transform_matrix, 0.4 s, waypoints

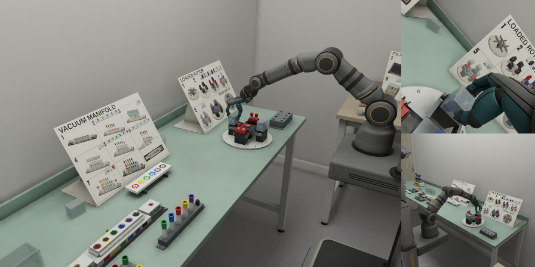R 659 3 898, 2 -2 -100, 100 -1 2, 28, tips 13 18 104, 20 59 105, 5 59 104. Base. Camera 2 1340 1523, 48 -76 -43, -85 -53 -1
matrix: 0.013 1.000 0.018 0.659 1.000 -0.013 -0.021 0.003 -0.021 0.019 -1.000 0.898; gripper: 0.028; thumb: 0.013 0.018 0.104; index: 0.020 0.059 0.105; middle: 0.005 0.059 0.104
base: 0.000 0.000 0.000

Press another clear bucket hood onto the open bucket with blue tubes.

matrix: 0.012 1.000 0.002 0.658 1.000 -0.012 -0.022 0.003 -0.022 0.003 -1.000 0.895; gripper: 0.013; thumb: 0.016 0.046 0.094; index: 0.018 0.044 0.101; middle: 0.005 0.046 0.099
